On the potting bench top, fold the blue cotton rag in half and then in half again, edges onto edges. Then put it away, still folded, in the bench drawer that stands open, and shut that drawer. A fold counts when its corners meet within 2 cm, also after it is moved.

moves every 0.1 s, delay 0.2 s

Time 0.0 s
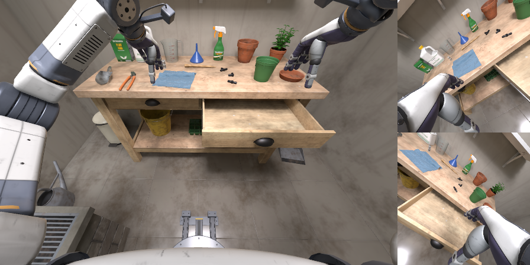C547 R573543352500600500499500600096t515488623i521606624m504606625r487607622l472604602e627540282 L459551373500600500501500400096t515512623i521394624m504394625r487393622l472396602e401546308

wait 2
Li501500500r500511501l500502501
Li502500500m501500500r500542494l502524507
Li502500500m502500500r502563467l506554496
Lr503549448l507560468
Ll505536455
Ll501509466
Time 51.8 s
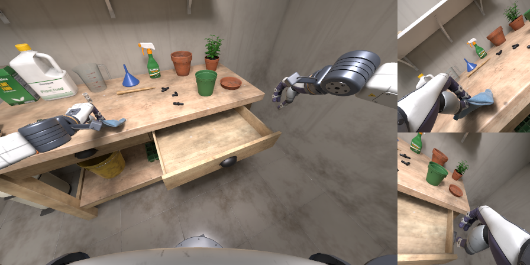C547 R576574361499598521495479598022t515528624i524565625m506565625r490540566l478540559e634533265 L397590354492588547513547413000t514462626i524451625m506448626r490458556l478458551e359554240

L523485506491516501500
L525485506491517501500
L525485506491516501500
Re500500500 L525485506491516501500e505495525
L524485506491516501500e506494526
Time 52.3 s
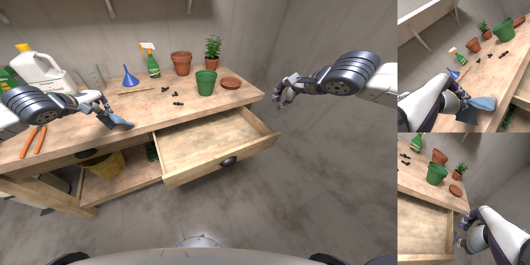C547 R576574361499598521495479598022t515528624i524565625m506565625r490540566l478540559e634533265 L409582357502594533486533407000t514462626i524451625m506448626r490457556l478458551e360554249

L524484506491516501500e508492527
L523487505492515501500e508495527
L518489504494512501500e507496521
L512494502496508500500
L505496501
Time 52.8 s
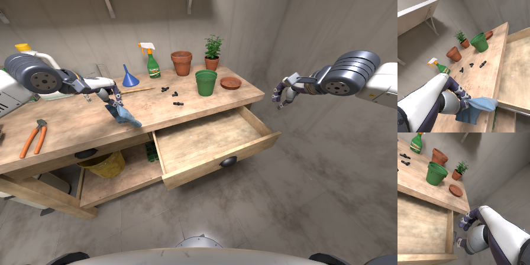C547 R576574361499598521495479598022t515528624i524565625m506565625r490540566l478540559e634532265 L421575359507598518461519410000t514462626i524451625m506448626r490457556l478458551e363550262

L501499500
hold
hold
hold
hold
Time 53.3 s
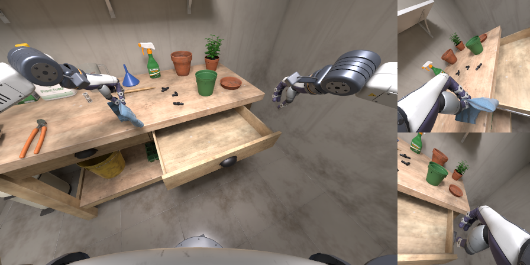C547 R576574361499598521495479598022t515528624i524565625m506565625r490540566l478540559e634532265 L422574360508598516458518411000t514462626i524451625m506448626r490457556l478458551e364550264

hold
hold
hold
hold
hold
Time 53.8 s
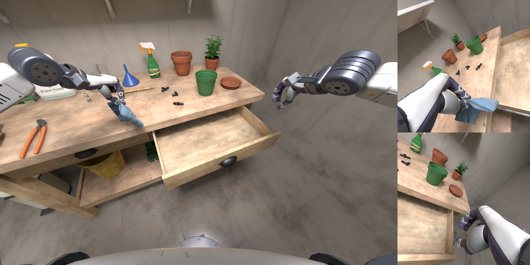C547 R576574361499598521495479598022t515528624i524565625m506565625r490540566l478540559e634532265 L422574360508598516458518411000t514462626i524451625m506448626r490457556l478458551e364550264

hold
hold
L506501498498503501500
L514503496497506503500
L525505493495510505500
L534508491493514507500
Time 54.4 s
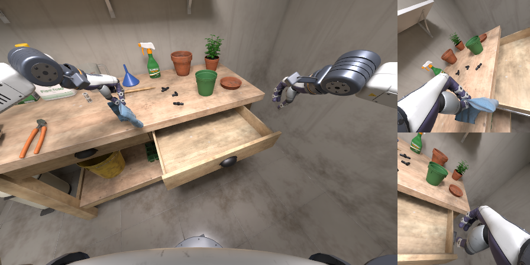C547 R576574361499598521495479598022t515528624i524565625m506565625r490540566l478540559e634532265 L424574359507599514456516412000t514462626i524451625m506448626r490457556l478458551e365550266

L539509489492516508500
L539509489492516508500
L539509489492516508500
L539509489492516507500e521493531
L540509488492516507500e523493531
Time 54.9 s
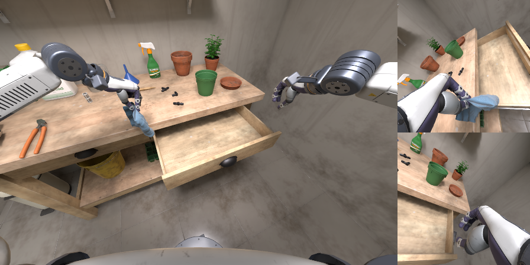C547 R576574361499598521495479598022t515528624i524565625m506565625r490540566l478540559e634532265 L441578354497600501434499425000t514462626i524451625m506448626r490457556l478458551e372549280

L539510489492516508500e525495531
L536514490492516508500e528497531
L531519491492515507500
L525529492494512506500
L519538494497508505500
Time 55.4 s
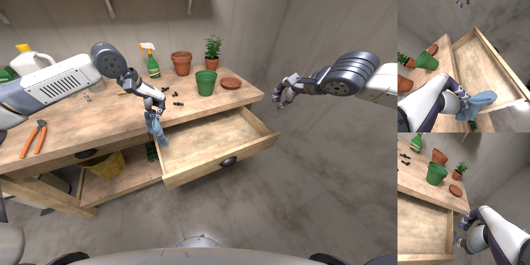C547 R576574361499598521495479598022t515528624i524565625m506565625r490540566l478540559e634533265 L460584348481598490417479448000t514462626i524451625m506448626r490457556l478458551e385547296

L513544495498505504500
L511545497498504504500e512514510
L513546499498504505500
L516543502498504506500
L521539505496503509500
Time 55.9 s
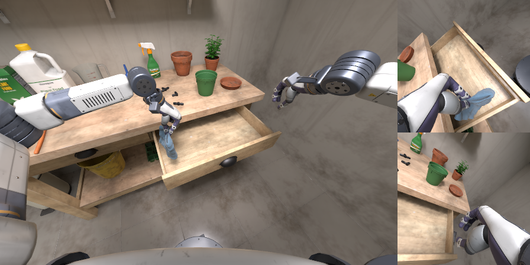C547 R576574361499598521495479598022t515528624i524565625m506565625r490540566l478540559e634532265 L469605346471595487414468460000t514462626i524451625m506448626r490457556l478458551e392554303

L524533508496501511500
L528530510495500513500
L529529511495500513500
L530528512496500512500
L529528512496500511500e555508514
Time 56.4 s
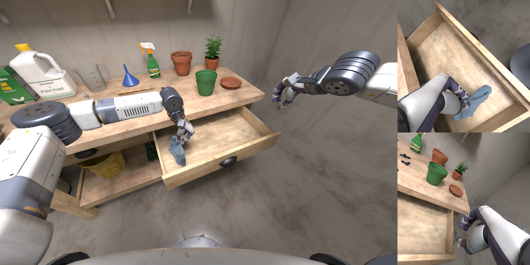C547 R576574361499598521495479598022t515528624i524565625m506565625r490540566l478540559e634532265 L480623349454587480420450467000t514462626i524451625m506448626r490457556l478458551e414560314

L529527511497500510500
L529527512497500509500
L529527512497500509500
L528526511497501508500
L522520508498501506500e549521492
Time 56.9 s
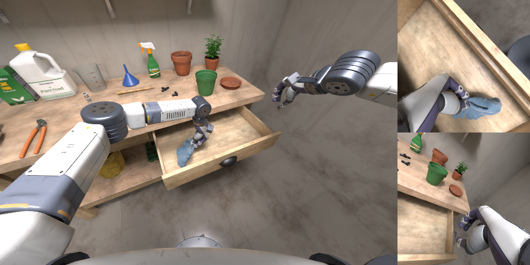C547 R576574361499598521495479598022t515528624i524565625m506565625r490540566l478540559e634532265 L494637355439575474431433471000t513462626i524451625m506448626r490457556l478458551e444567319

L514513506499500504500e534518491
L506507503e517510495
L501502501501500501500e505503499
hold
L500500500
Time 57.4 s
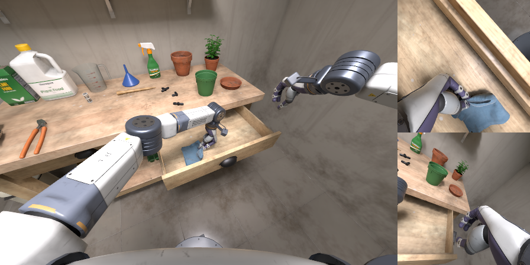C547 R576574361499598521495479598022t515528624i524565625m506565625r490540566l478540559e634533265 L502645358433568471437427474000t513462626i524451625m506448626r490457556l478458551e460574316

hold
Lt503481493i498507497m499509495
Lt502490496i499499500m500501497r500501502l500501501
Lt502504498i500488501m501490499r500502506l501502505
Lt502511499i500485500m501485499r500502509l501502506
Lt502514500i500482500m500486500
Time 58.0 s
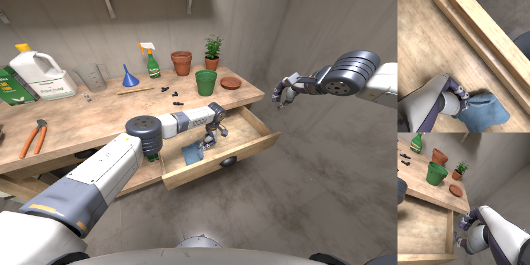C547 R576574361499598521495479598022t515528624i524565625m506565625r490540566l478540559e634533265 L502645358433568472437427473000t513461624i524448626m506445625r490459558l478460553e460574316

Lt500510500i500488499m500493500r500500504
Lt500503500i500495500m500496501r500500502l500500502
Lm500496501
Ll500500502
Lm500495502
hold
